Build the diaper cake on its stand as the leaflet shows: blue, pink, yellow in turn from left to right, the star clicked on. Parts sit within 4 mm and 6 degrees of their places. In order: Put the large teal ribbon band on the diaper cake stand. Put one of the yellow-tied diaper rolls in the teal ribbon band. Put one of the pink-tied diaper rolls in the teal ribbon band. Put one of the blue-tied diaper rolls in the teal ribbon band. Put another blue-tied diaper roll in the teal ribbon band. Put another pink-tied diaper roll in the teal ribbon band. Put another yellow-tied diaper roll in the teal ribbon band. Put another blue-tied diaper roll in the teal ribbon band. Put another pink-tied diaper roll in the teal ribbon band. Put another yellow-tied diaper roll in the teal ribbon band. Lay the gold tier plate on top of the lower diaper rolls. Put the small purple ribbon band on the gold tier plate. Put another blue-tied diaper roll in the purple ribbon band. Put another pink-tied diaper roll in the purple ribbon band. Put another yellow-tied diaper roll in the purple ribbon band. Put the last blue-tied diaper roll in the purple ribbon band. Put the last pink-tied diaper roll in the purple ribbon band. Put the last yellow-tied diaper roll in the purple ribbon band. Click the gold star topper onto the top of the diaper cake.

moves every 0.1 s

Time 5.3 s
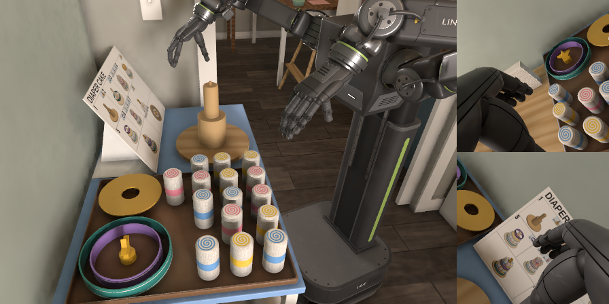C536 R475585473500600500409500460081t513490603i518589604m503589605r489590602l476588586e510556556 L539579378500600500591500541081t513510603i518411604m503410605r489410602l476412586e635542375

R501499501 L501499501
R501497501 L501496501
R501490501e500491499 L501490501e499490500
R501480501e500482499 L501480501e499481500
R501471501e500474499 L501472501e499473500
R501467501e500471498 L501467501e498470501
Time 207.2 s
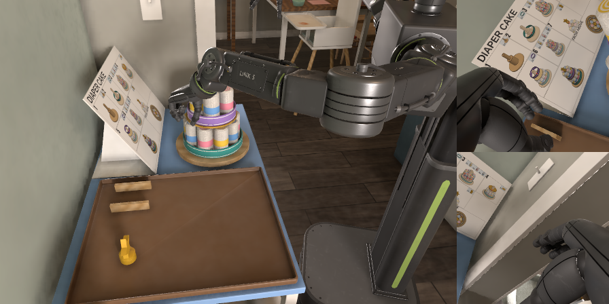C536 R534568545475597506406474522081t513490603i518589604m503589605r489590602l476588586e624547586 L474607425490599504588511454026t513480604i520441605m506442605r492466556l482468550e551558359

L472519438501482503500
L472519438501482503500e509508490
L472519438501482503500
L472519438501482503500
L472520438501482503500
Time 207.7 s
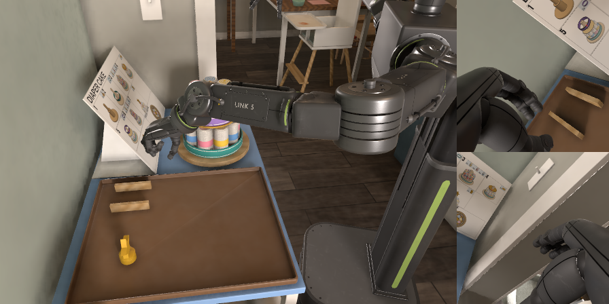C536 R534568545475597506406474522081t513490603i518589604m503589605r489590602l476588586e624547586 L464614402486599503596515475026t513480604i520441605m506442605r492466556l482468550e555562354

L472521439500483503500
L472522439500483503500
L472524441500484503500
L473528442500485503500e488512513
L475532447500486503500
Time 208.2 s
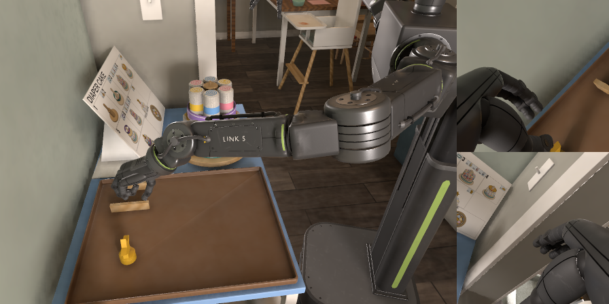C536 R534568545475597506406474522081t513490603i518589604m503589605r489590602l476588586e624547586 L451625375482598501598518499026t513480604i520441605m506442605r492466556l482468550e553567356

L478537454499487503500
L484539465499489503500
L490537479
L495529490500496502500
L498517498
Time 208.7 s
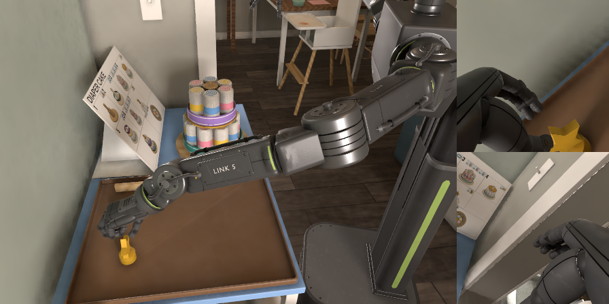C536 R534568545475597506406474522081t513490603i518589604m503589605r489590602l476588586e624547586 L445639364480598498597520510026t513480604i520441605m506442605r492466556l482468550e548575362

hold
hold
hold
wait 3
L502499501
L502498502
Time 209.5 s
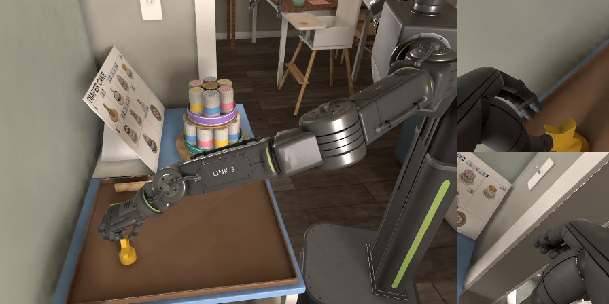C536 R534568545475597506406474522081t513490603i518589604m503589605r489590602l476588586e624547586 L445641364479598498597521511026t513480604i520441605m506442605r492466556l482468550e547576363

hold
hold
hold
L501513501
L501526501499500500500
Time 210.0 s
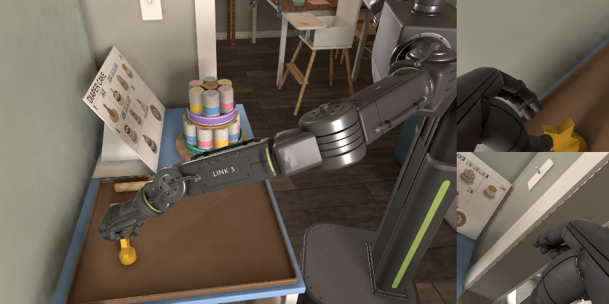C536 R534568545475597506406474522081t513490603i518589604m503589605r489590602l476588586e624547586 L445641364479598498597521511026t513480604i520441605m506442605r492466556l482468550e547576363

L501533501
L501531500
L501520500
hold
L502503500
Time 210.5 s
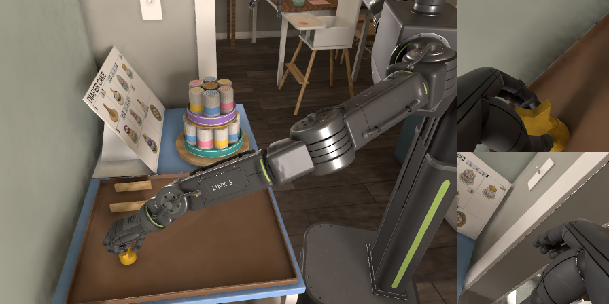C536 R534568545475597506406474522081t513490603i518589604m503589605r489590602l476588586e624547586 L445652364479598497597521511026t513480604i520441605m506442605r492466556l482468550e545583368

hold
hold
hold
L501500501500501500500t500495500i500506500m500505500
Lt500490500i500510500m500510500
L501500501501501500500t500492498i500504499m499503499r500500499
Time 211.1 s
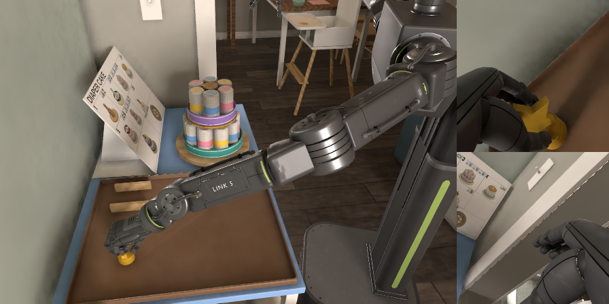C536 R534568545475597506406474522081t513490603i518589604m503589605r489590602l476588586e624547586 L445652364479598497597521510016t513476605i520447606m506447605r492466556l482468550e545583368

L501500501t502482494i499508497m499508497r500500497l500500498
Lt504471487i498512495m499512494l501500498
L501498501500501500500t504471487i498514495m499514494l501500498
L501490501500503500500t504471486r500500498l501499498
L501480501500505500500t503476489i498514495m499513494r500500498
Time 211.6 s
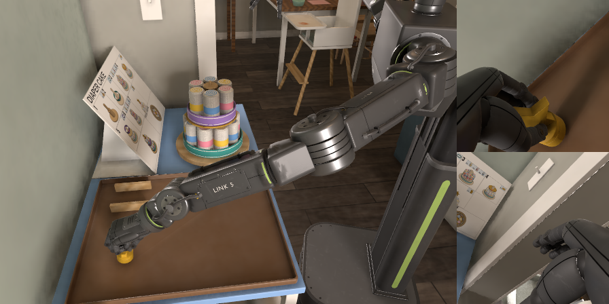C536 R534568545475597506406474522081t513490603i518589604m503589605r489590602l476588586e624547586 L445652364480598498597520509007t513468602i519449604m504449604r492466553l483467548e545584368

L502466503500508499500t503476488r500500498l500500498
L505455508500512499500i498515494m500513494r500500498l500500498e508477483
L510450521500515499500r500500498
L515449534500517499500
L520453546500518498500t502477489r500499498l500499498
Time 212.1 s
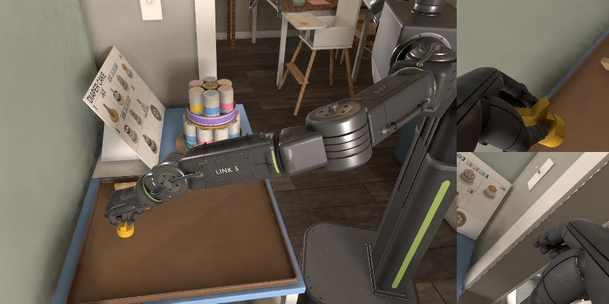C536 R534568545475597506406474522081t513490603i518589604m503589605r489590602l476588586e624547586 L447634371481598501598519491006t513468603i519449605m504450604r492466550l482467545e549575361

L522456553500519498500i499514495m500511495
L524460557500521498500t502478490i499513495
L524462559500522498500t502479490r499499499l500499499
L524464560500523497500t502480491i497511495m501510495e501486500
L524465560500524497500t501481492i497511496e498486503
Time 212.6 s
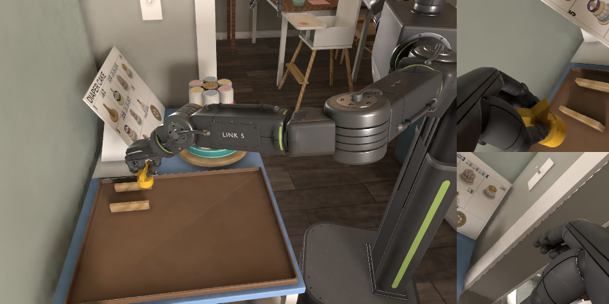C536 R534568545475597506406474522081t513490603i518589604m503589605r489590602l476588586e624547586 L455620392484599505593517466006t513469603i520450605m504450604r491465548l482465543e553568356

L524465560500524497500i498510496m500509496r500499499
L525465561499525497500
L525465561499525498500t501482492
L525466561499525498500
L524466561499525498500
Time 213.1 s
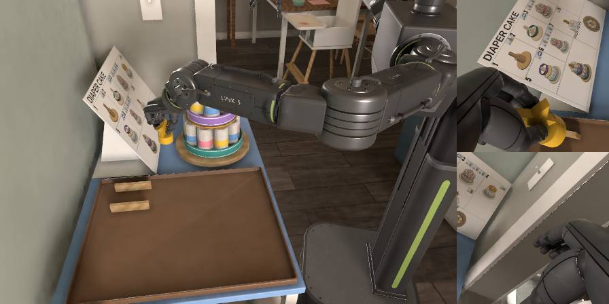C536 R534568545475597506406474522081t513490603i518589604m503589605r489590602l476588586e624547586 L465605418490599508574513434007t513469603i520450605m505450604r491464547l482465543e550563359

L524467561499525498500e484487522
L524467562499525498500
L525467562498524498500
L525468562498524498500
L525470561498523498500
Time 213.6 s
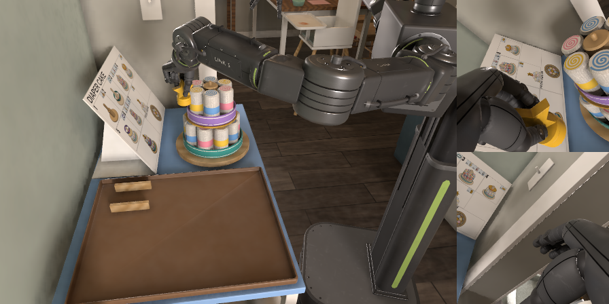C536 R534568545475597506406474522081t513490603i518589604m503589605r489590602l476588586e624547586 L475592444495600508548509413007t512469603i520450605m505450604r491464547l482465543e543558369

L525472562498523499500e481487540
L525475563499522499500e482487543
L525480564499521499500e484489545
L526488563499519499500e485493546
L524500557499517500500
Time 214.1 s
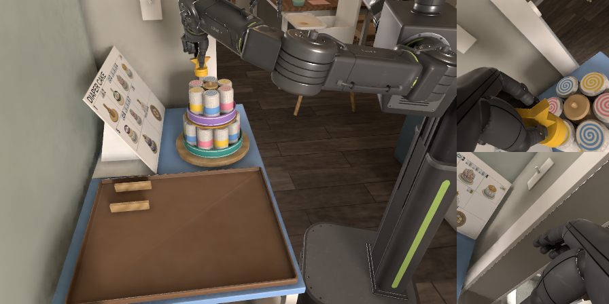C536 R534568545475597506406474522081t513490603i518589604m503589605r489590602l476588586e624547586 L483584467499600506523507403007t512469603i520450605m505450604r491464547l482465543e536553386

L520512547499514500500t502481492
L514522532499510500500
L509526519500507500500
L505520508
hold
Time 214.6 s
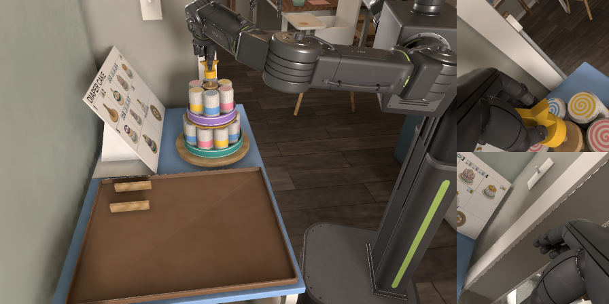C536 R534569545475597506406474522081t513490603i518589604m503589605r489590602l476588586e624547586 L488592480500600505509505401007t512469603i520450605m505450604r491464547l482465543e533557396

hold
L501501499
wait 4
L501500498
hold
hold
L501499498
hold
hold
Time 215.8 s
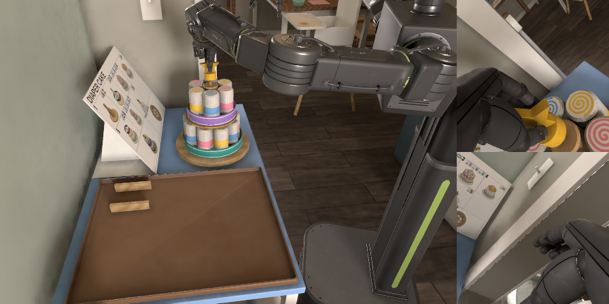C536 R534568545475597506406474522081t513490603i518589604m503589605r489590602l476588586e624547586 L489593480500600505508505400007t512469603i520450605m505450604r491464547l482465543e533558395

hold
L502502498500499502500
L502505497500499503500
L502508497
L502508498
L501509499
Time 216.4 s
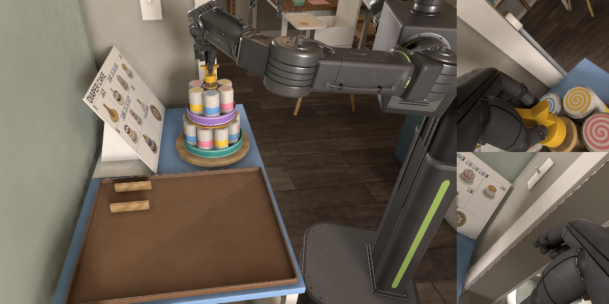C536 R534568545475597506406474522081t513490603i518589604m503589605r489590602l476588586e624547586 L489595480497600505509506401007t512469603i520450605m505450604r491464547l482465543e533559394

L501509499
L501510499e500502500
L501510499
Lt503481492
hold
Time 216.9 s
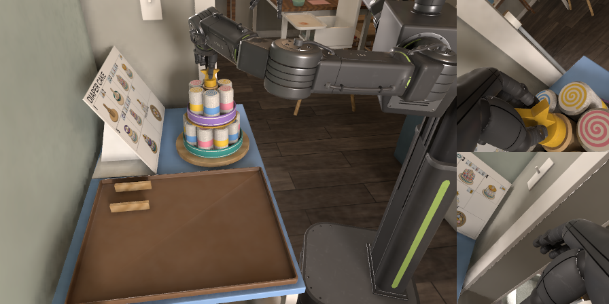C536 R534568545475597506406474522081t513490603i518589604m503589605r489590602l476588586e624547586 L489598480497600506509506401007t512469603i520450605m505450604r491464547l482465543e533559394

hold
L501504499500500500500
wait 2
L501501499
L501498499
L501497499
hold
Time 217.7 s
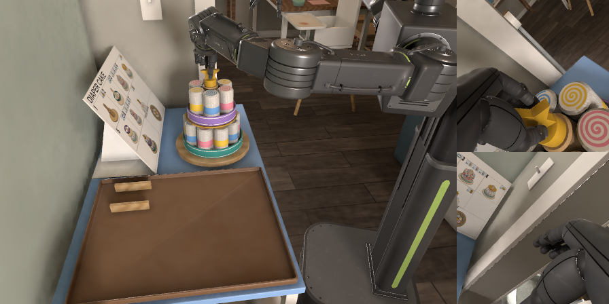C536 R534569545475597506406474522081t513490603i518589604m503589605r489590602l476588586e624547586 L489598480497600505509506401007t513469603i520450605m505450604r491464547l482465543e533559394

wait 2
L502498499t502490497i499505499m500505498
L502499499t500500499i500501500m500501500
Lt500501500i500499500m500499500
L501497499t500501500i500498500m500498500
L501493498t500501500i500498500m500498500
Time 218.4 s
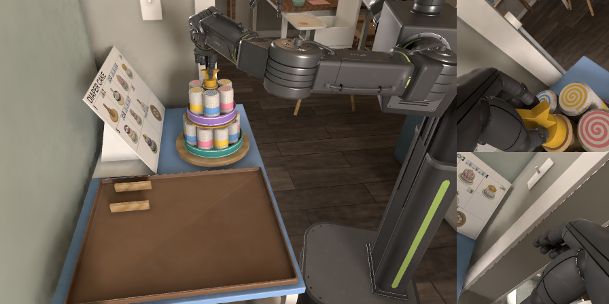C536 R534568545475597506406474522081t513490603i518589604m503589605r489590602l476588586e624547586 L489598480497600506509506401011t512471603i520448605m505448605r491464547l482465543e533559393

L501488498t500502500i500497500m500497500
L501480499t500510500i500492500m500492500r500501503l500500502
L501473498t500515501i500486500m500487500l500501503
L502466493t500515501m500488500r500501506l500502505
L503463484r500501504
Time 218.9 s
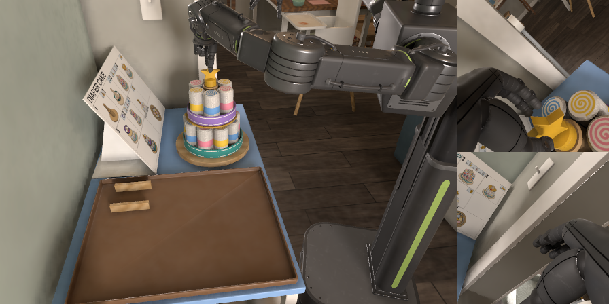C536 R534568545475597506406474522081t513490603i518589604m503589605r489590602l476588586e624547586 L489591480497600506509506401033t512482604i520437605m505437605r492465550l482466545e533556394

L503465469i500497500r500500503l500500502e508487480
L502473454r500500502l501500501e511491469
L501483441500501500500l501500501e514495461
L500492434
L500500431r500500501l500500501
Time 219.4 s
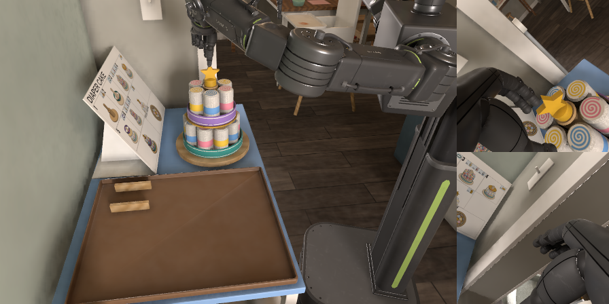C536 R534568545475597506406474522081t513490603i518589604m503589605r489590602l476588586e624547586 L489580465496600506509506401044t512489604i520432605m505432605r492466554l482467549e538553381

L500506431l500500501
L500509438500499500500r500501501
L500509448
L501506465
hold
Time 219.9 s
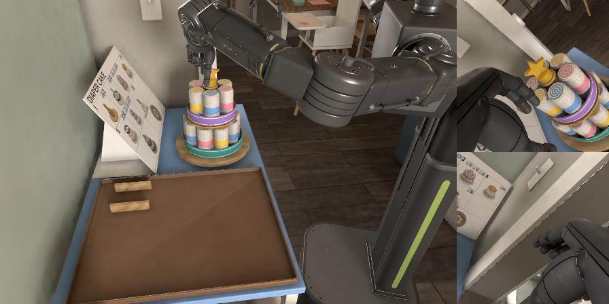C536 R534568545475597506406474522081t513490603i518589604m503589605r489590602l476588586e624547586 L489582439496600506509507401045t512489604i520432605m505432605r492466555l482467550e545557366

hold
hold
hold
hold
hold
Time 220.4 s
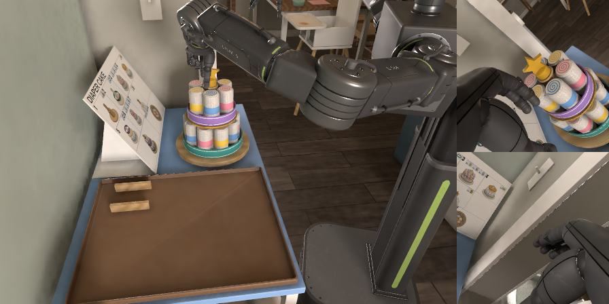C536 R534568545475597506406474522081t513490603i518589604m503589605r489590602l476588586e624547586 L489583437496600506509506401045t512489604i520432605m505432605r492466555l482467550e546558365

hold
hold
hold
hold
hold
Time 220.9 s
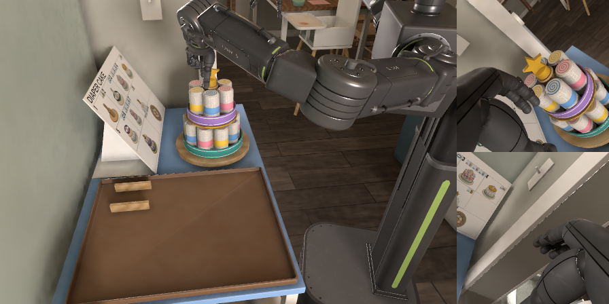C536 R534568545475597506406474522081t513490603i518589604m503589605r489590602l476588586e624547586 L489583437496600506509506401045t512489604i520432605m505432605r492466555l482467550e546558365

done
